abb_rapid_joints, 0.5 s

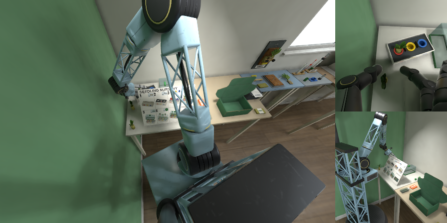R joints 8 30 35 122 91 -38 27, 709 137 177, 53 -20 -82, -34 -94 1, 43, tips 0 -34 175, 30 122 159, 0 32 178, -30 125 157. Torso joints 503. Base. Camera 3 171 843, 51 -26 -82, -46 -89 0
MoveAbsJ [8.1,30.4,34.9,122.1,90.9,-37.8,26.7], vmax, fine, tool0;
g_MoveTo 42.7;
Set_thumb [0.0,-34.0,175.4];
Set_index [30.3,122.1,159.4];
Set_middle [0.0,32.1,178.0];
Set_ring [-30.3,124.6,157.2];
Set_torso [503.4];
Set_base [0.0,0.0,0.0];

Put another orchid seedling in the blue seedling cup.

MoveAbsJ [5.4,34.0,34.1,129.7,63.4,-39.7,46.2], vmax, fine, tool0;
g_MoveTo 43.3;
Set_thumb [0.0,-35.0,175.2];
Set_index [30.3,125.8,155.7];
Set_middle [0.0,32.6,177.9];
Set_ring [-30.3,124.6,157.4];
Set_base [-0.1,0.0,0.0];
